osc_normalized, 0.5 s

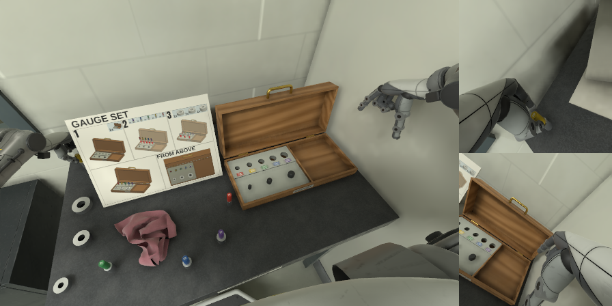R 422 -546 282, 0 0 -100, 100 0 0, 74, tips 9 -10 133, 17 112 134, 7 47 80, -11 43 72. L 768 360 56, 3 -2 -100, -88 48 -4, 3, tips 16 -37 134, 17 -63 135, 7 -48 69, -11 -45 61. Base. Head -18 50. Camera 128 -25 669, 61 -20 -77, -31 -95 0

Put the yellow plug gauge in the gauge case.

[0.002, 0.000, -0.001, 0.000, 0.000, 0.000, -0.42, 0.000, 0.000, 0.000, 0.000, 0.000, 0.000, 0.000, 0.000, 0.000, 0.000, 0.000, 0.000, -0.024, -0.006, 0.125, 0.000, 0.000, 0.000, 1.00, 0.000, 0.000, 0.000, 0.000, 0.000, 0.000, 0.000, 0.000, 0.000, 0.000, -0.013, -0.004, 0.000, 0.000, 0.000, 0.000, 0.000]
